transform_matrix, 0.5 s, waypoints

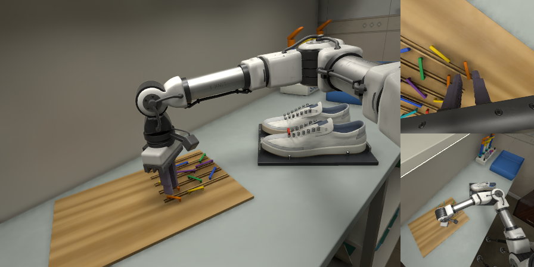R 722 37 855, 1 1 -100, -46 89 0, 19. Base. Camera 261 297 1212, 71 -58 -40, -67 -72 -14
matrix: -0.886 -0.464 0.010 0.722 -0.464 0.886 0.005 0.037 -0.011 0.000 -1.000 0.855; gripper: 0.019
base: 0.000 0.000 0.000

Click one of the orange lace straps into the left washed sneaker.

matrix: -0.887 -0.459 0.053 0.721 -0.458 0.888 0.029 0.036 -0.060 0.002 -0.998 0.833
